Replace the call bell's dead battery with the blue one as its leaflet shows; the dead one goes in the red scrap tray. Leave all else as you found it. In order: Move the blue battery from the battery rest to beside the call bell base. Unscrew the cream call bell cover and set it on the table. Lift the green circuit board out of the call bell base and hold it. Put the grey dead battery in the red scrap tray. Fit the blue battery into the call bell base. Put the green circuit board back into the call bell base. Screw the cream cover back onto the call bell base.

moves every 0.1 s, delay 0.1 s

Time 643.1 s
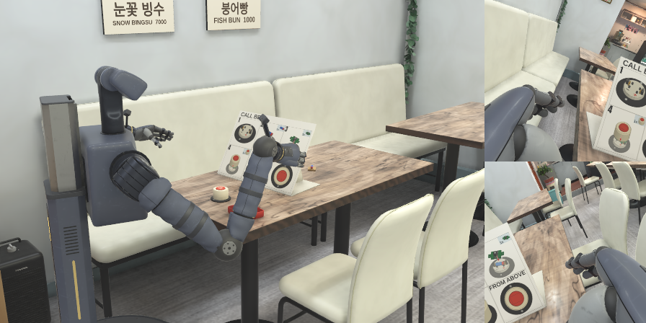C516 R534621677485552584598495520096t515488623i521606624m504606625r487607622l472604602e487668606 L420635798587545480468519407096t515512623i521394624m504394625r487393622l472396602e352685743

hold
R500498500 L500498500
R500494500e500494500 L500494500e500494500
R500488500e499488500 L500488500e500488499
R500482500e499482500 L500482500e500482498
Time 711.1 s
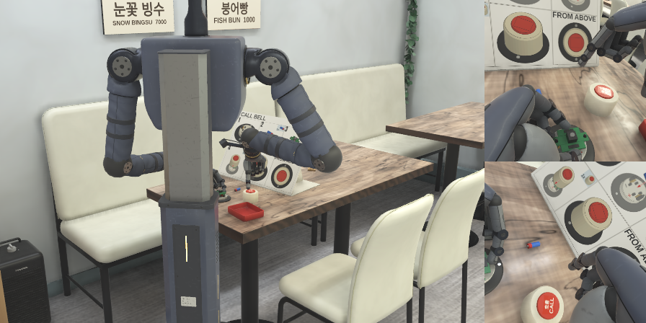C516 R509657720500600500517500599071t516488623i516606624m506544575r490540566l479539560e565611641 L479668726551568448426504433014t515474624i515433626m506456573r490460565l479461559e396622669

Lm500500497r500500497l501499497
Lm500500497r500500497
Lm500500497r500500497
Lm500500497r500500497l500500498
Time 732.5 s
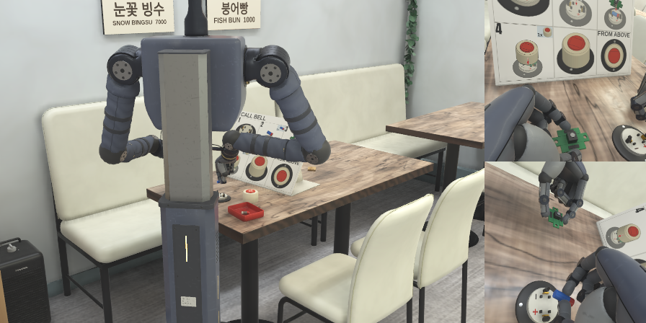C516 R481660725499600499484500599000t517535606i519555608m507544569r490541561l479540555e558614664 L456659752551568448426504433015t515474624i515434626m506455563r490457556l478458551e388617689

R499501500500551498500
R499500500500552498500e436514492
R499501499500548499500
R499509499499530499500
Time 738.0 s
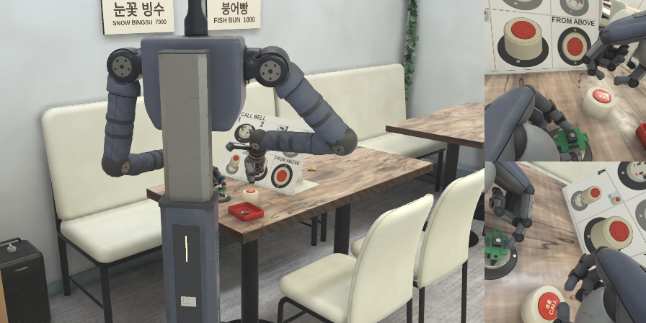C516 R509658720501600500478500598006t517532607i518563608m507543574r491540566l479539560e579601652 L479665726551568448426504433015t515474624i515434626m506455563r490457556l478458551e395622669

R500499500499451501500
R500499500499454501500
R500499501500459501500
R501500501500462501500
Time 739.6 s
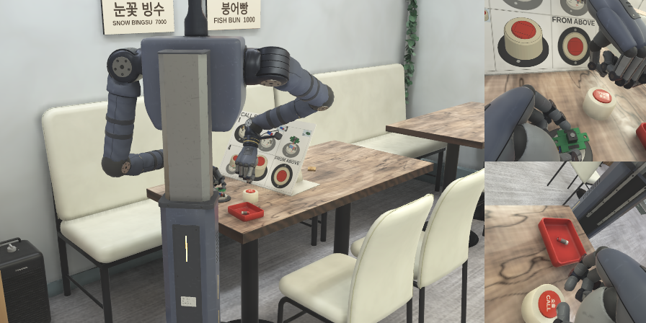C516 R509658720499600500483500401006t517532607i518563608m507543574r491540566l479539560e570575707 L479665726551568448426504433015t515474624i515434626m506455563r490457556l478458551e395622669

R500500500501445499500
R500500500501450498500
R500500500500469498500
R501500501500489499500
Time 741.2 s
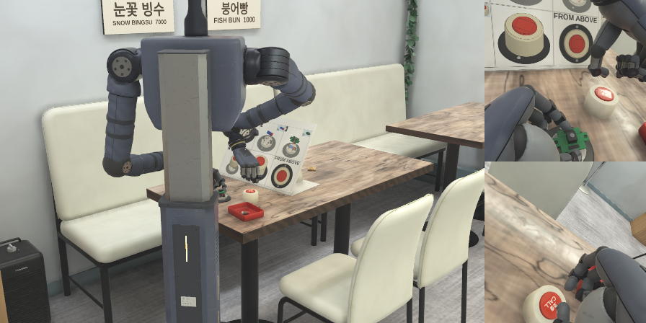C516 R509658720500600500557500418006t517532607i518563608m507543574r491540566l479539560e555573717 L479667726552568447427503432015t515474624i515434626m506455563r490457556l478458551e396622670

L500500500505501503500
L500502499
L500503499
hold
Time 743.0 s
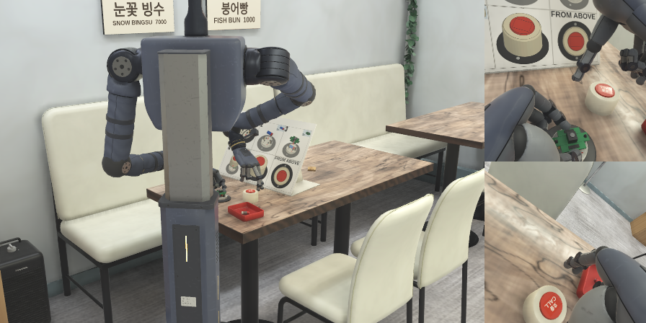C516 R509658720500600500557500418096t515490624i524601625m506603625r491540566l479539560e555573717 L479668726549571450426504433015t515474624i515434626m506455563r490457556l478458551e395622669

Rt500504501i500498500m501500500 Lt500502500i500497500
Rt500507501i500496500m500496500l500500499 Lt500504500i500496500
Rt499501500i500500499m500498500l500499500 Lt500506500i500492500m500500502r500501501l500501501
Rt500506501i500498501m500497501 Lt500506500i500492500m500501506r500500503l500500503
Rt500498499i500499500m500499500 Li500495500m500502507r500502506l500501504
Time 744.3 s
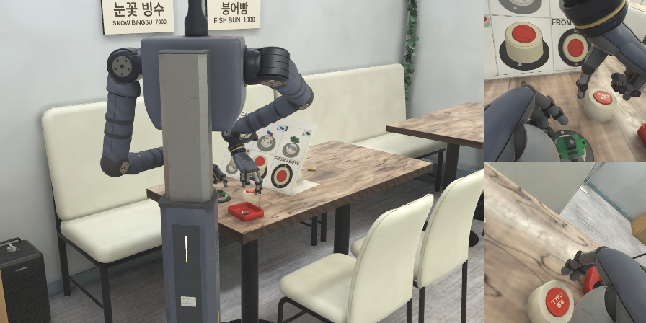C516 R509664720500600499557499418073t515503624i523591626m506592625r491540566l479539560e553576716 L478662726550571450426504433027t515483624i515424626m506457574r490460565l478460559e394622669

R500512499t500506500i500498500m500497500e495504500 L459492521495493496500
R500506500t500501500i500499500m500498500 L455496524494492496500
Rt500509500i500491500m500490500 L455497524494491496500
Rt500511500i500489500m500488500 L458497523495492496500
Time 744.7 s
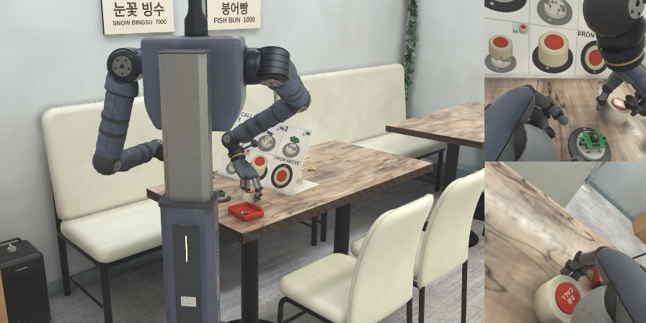C516 R508670720500600500557500418066t515508624i523589626m506588625r491540566l479539560e551578716 L463657735558565451433502425027t515483624i515424626m506457574r490460566l479461560e387620669

Ri500489500m500488500 L464498519495493496500
Rt500502500i500500499m500499500 L473498514496495497500
Rt500514498i500497499m500495498r499501498l500500498 L483499509498497498500
Rt501525496i499492499m500490497r500500497 L493500504
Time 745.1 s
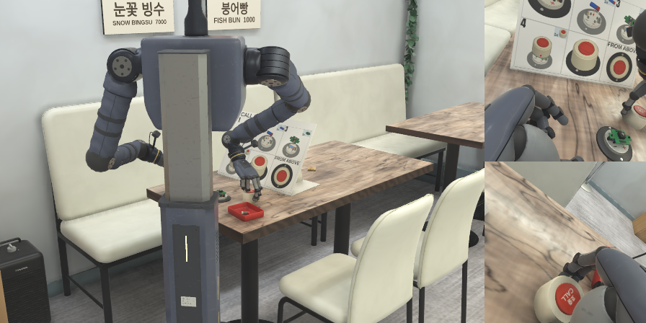C516 R509670720500600500557500418055t515511625i524581626m506581626r491540566l479540560e551578716 L448656743566558453442500419027t515483624i515424626m506457574r490460566l479461560e381618672

Rt502529494i499487499m500486496l501500497
Rr500500497
Rt502529494i499484498m500482496r500500497l501501498
R500496500l500500498
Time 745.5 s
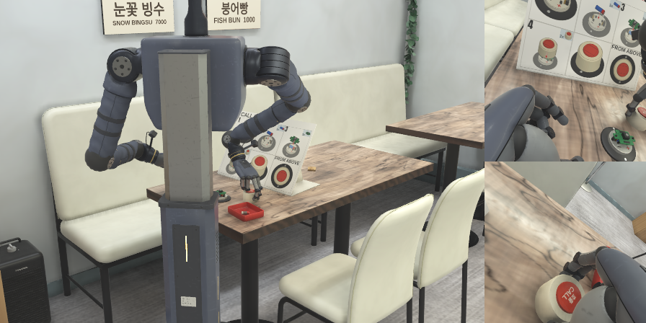C516 R509670720500600500557500418052t515514624i524582625m506582625r491540563l479540557e551578716 L447656744567557453443500418027t515483624i515424626m506457574r490460566l479461560e381618672

R500485500r500500497l500500498
R496474501500498500500
R487467502500494500500t502530493i498486498m499484496r500501497l500500498
R478469503500490500500
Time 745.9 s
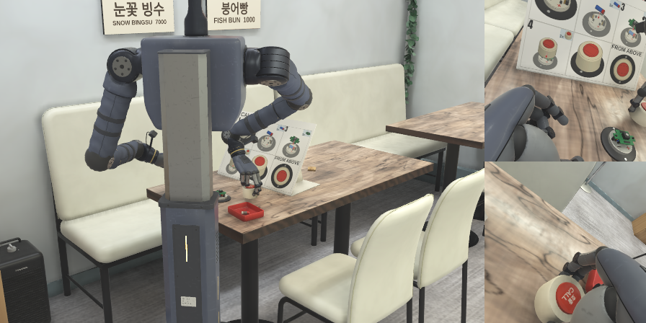C516 R508664720500600500558500419052t515514625i524581625m506581625r491540560l479540554e553575717 L447656744567557453443500418027t515483624i515424626m506457574r490460566l479461560e381618672

R468482504500486500500l500501498 L499500500
R462495505500483500500m500484496r499501498l500501498
R461500506500481500500e455500511
R463502506500482500500
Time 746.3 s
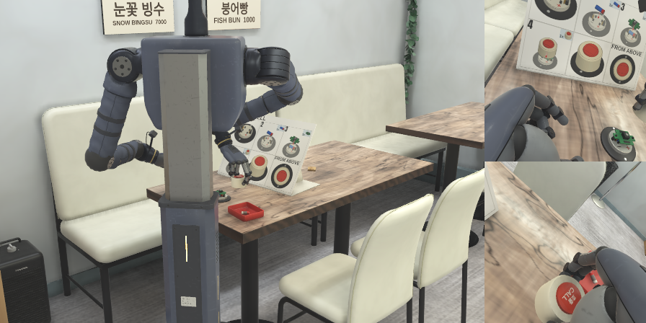C516 R495655722500600500573500432052t515514625i523581625m506581625r490541557l479541552e542573722 L446656744567557453443500418027t515483624i515424626m506457574r490460566l479461560e381618672

R468505505500485500500r500502499l500501499
R475509503500488500500e472513497
R485513502501492500500e484519492
R493514501e493519491
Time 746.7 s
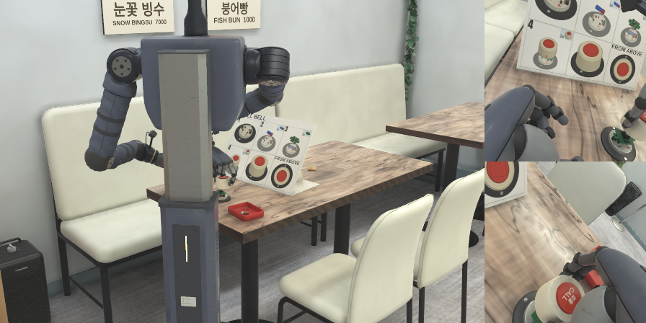C516 R482657724500600499587499450052t515514625i523581625m506581625r490543556l478542551e526575724 L446656744567557453443501418027t515483624i515424626m506457574r490460566l479461560e381618672

R498509500
hold
hold
R501504501
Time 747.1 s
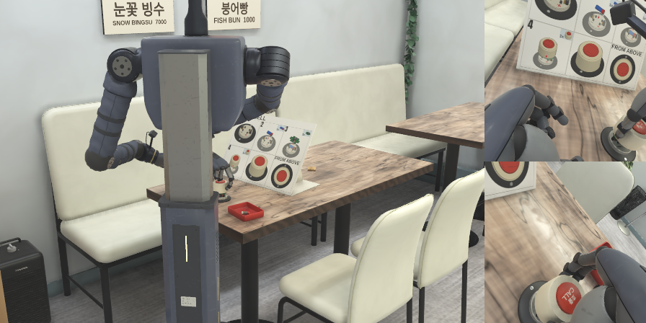C516 R480661725500600500588500453052t515514625i523581625m506581625r490543556l478542551e524580721 L446656744567557453443500418027t515483624i515424626m506457574r490460566l479461560e381618672

R501508501e500509495
R500511500e500513493
R500511500e499512493
R500508500e499510494
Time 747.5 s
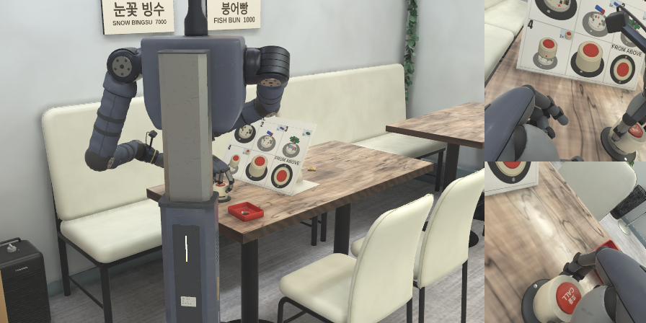C516 R480665725500600500588500453052t515514625i523581625m506581625r490543556l478542551e524583719 L446656744567557453443501418027t515483624i515424626m506457574r490460566l479461560e381618672

R500505500e500508495
R501503500
hold
R500500500
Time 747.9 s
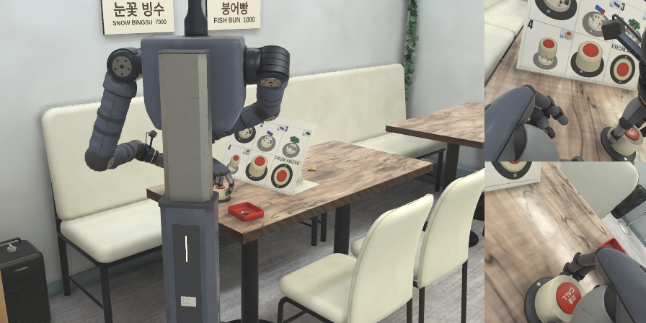C516 R480667725500600500588500453052t515514624i523581625m506581625r490543556l478542551e524586717 L446656744567557453443501418027t515483624i515424626m506457574r490460566l479461560e381618672

hold
R500500500500502500500
R500500500500513500500e504508494
R500500500500527500500
R500500500500539500500
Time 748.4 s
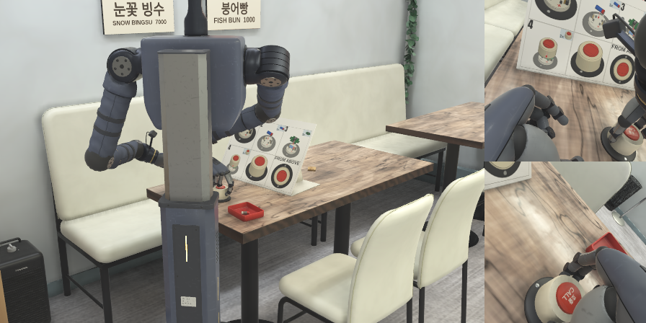C516 R480667725500600500581500441052t515514624i524581625m506581625r490543556l478542551e525588716 L446656744567557453443500418027t515483624i515424626m506457574r490460566l479461560e381618672

R500501500500547500500
R500501500500551501500
R500500500500552501500
R500500500500552501500e533511485
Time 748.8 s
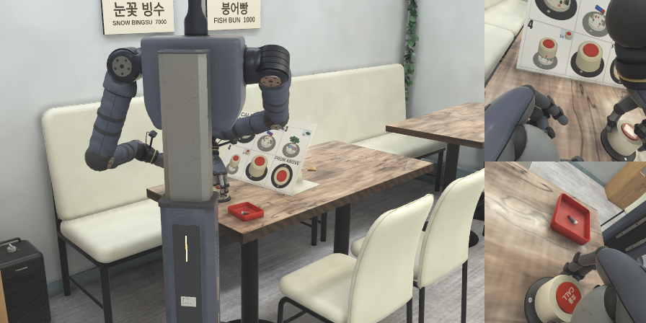C516 R480667725500600500524500403052t515514624i524581625m506581625r490543556l478542551e531593712 L446656744567557453443500418027t515483624i515424626m506457574r490460566l479461560e381618672

R499500500500551501500
R499500500500551500500
R499500500500551500500
R500501500500552501500
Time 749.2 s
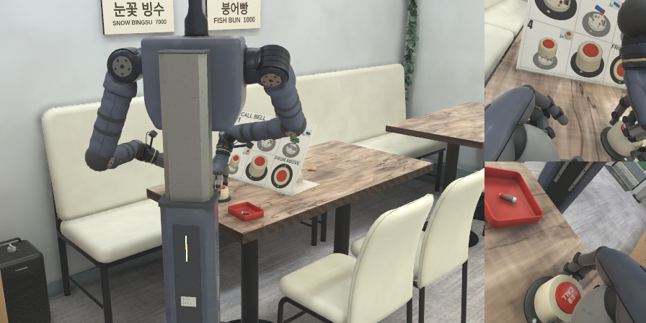C516 R480667725501600500450500414052t516514625i524581625m506581625r490543556l478542551e546598704 L447656744567557453443500418027t515483624i515424626m506457574r490460566l479461560e381618672

R500500500500552501500
R499500500500551500500
R499501500500551500500e524512458
R499501500501552500500
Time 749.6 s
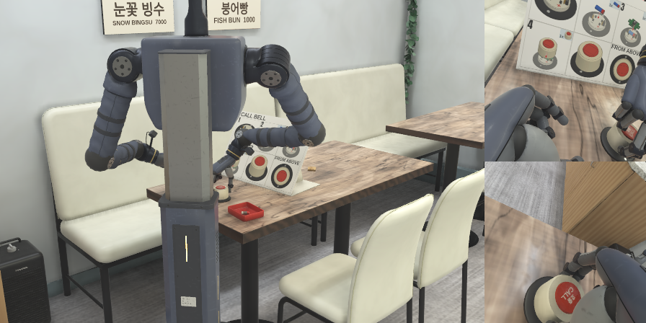C516 R480667725501600500404500473052t517514625i524581625m506581625r490543556l478542551e560603688 L447656744567557453443500418027t515483624i515424626m506457574r490460566l479461560e381618672

R499500500501552500500
R499500500500551501500e497521449
R499500501500551501500
R499500501500552500500t499530493
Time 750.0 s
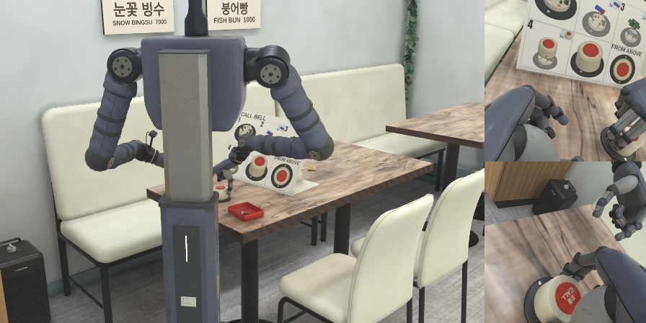C516 R480668725500600499412500547052t517514624i524581625m506580625r490543556l478542551e564609668 L447656744567557453443500418027t515483624i515424626m506457574r490460566l479461560e381618672

R499500501501552499500
R499500501501552499500
R500501501500553499500e436516456
R500501501500553499500e450509482
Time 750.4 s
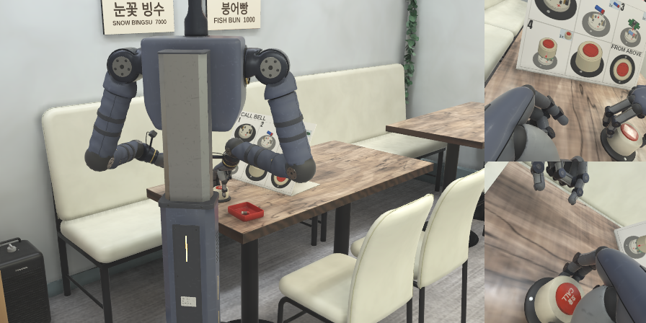C516 R480668724499600500469500595052t515513624i524580625m506580625r490543556l478542551e546620644 L446656744567557453443501418027t515483624i515424626m506457574r490460566l479461560e381618672

R501501501500552499500e458506500
R501500501500552499500e448504501
R501500501500549499500t502523496i499491499m500489498e445502503
R500500500500531498500t500508500i500497500m500496500
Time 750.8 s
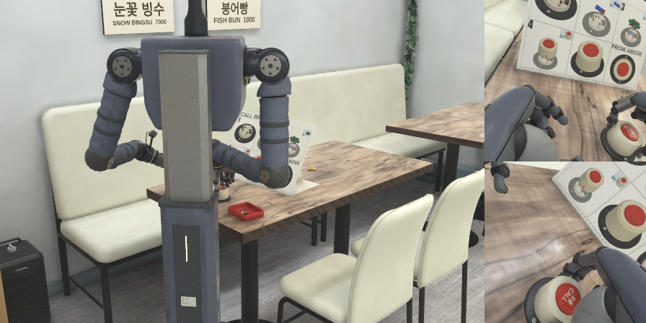C516 R480668725499600500544500590052t514513624i524580625m506580625r490543556l478542551e525623639 L446656744567557453443500418027t515483624i515424626m506457574r490460566l479461560e381618672

R500500500499511499500t500499500i500501500m500501500
Rt500498500i500502500m500502500
Rt500498500i500504500m500504500
R500500499500500499500t500497500i500505500m500505500
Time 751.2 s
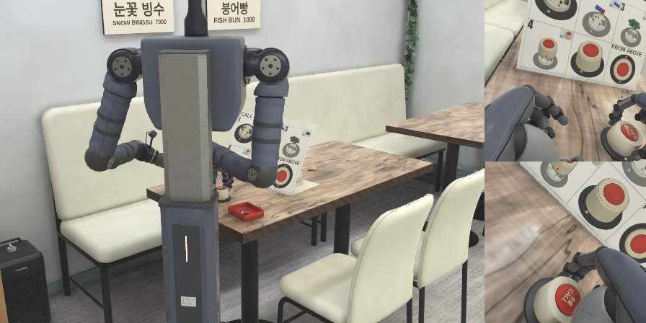C516 R480668725500600500560500580057t514510624i524581625m506582625r490543556l478542551e515623640 L447656744567557453443500418027t515483624i515424626m506457574r490460566l479461560e381618672

Rt500497500m500503500r500498504l500498504
Ri500502500l500499503
R500501500500496500500t501500500r500498507l501498506
R500501500500478501500r500499505e531501502
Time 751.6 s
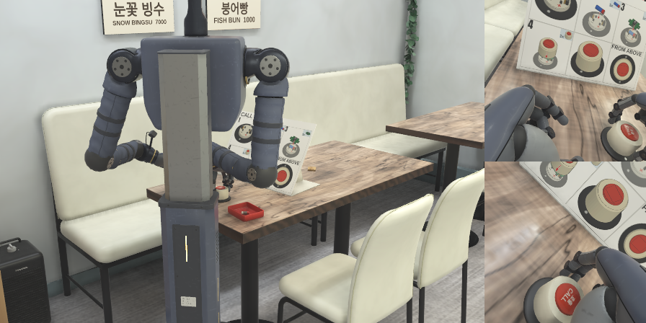C516 R480668725501600500559500581064t514507624i524585625m506585626r490541559l478540554e515623640 L446656744567557453443500418027t515483624i515424626m506457574r490460566l479461560e381618672

R500500500500458500500r500500503l500500503
R501499500500448500500t500501500r500500502l500500502
R501499500500446501500r500500502l500500502e571489524
R500499500500445501500l501499502
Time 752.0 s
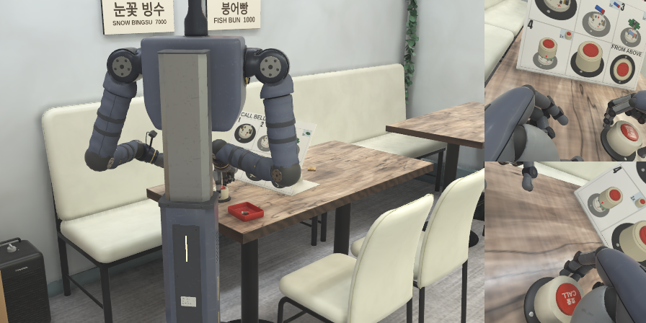C516 R480668725501600500503500600063t515508624i524586625m506585626r490540564l478540558e534623643 L446656744567557453443501418027t515483624i515424626m506457574r490460566l479461560e381618672

R500500500500445501500r500500502
R500500500499446501500
R501500500499446501500
R501499500499448501500
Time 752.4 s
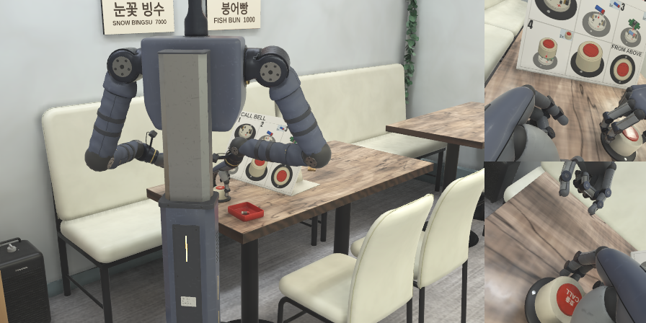C516 R480668725501600500430501571063t515508624i524586625m506585626r490540566l479539559e561614660 L446656744567557453443501418027t515483624i515424626m506457574r490460566l479461560e381618672

R502499501500450501500
R501499501500452501500
R501499501499453501500
R500499501499451501500
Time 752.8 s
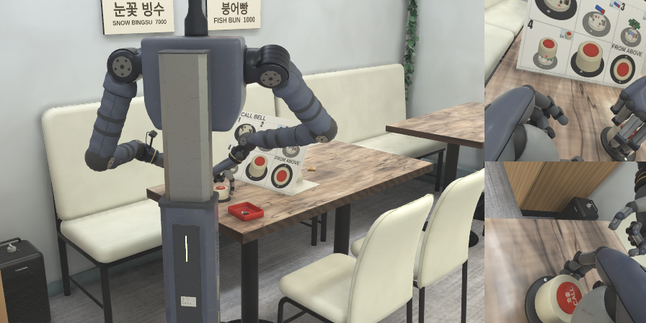C516 R480668725501600501400501506063t515508624i524586625m506585626r490540566l479539559e570598684 L446656744567557453443500418027t515483624i515424626m506457574r490460566l479461560e381618672

R499499501499448500500
R498499500499447500500
R499499500499446500500
R499499500499445500500
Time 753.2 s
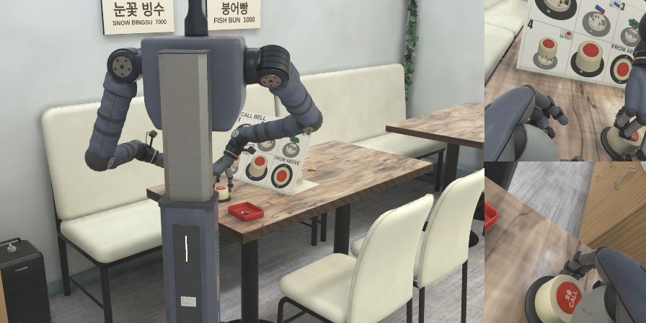C516 R480668725500600501423501436063t515508624i524586625m506585626r490540566l479539559e560593700 L446656744567557453443500418027t515483624i515424626m506457574r490460566l479461560e381618672

R499499500499445500500
R499499500500446500500
R500499500500446500500
R500499500500445499500e459488517
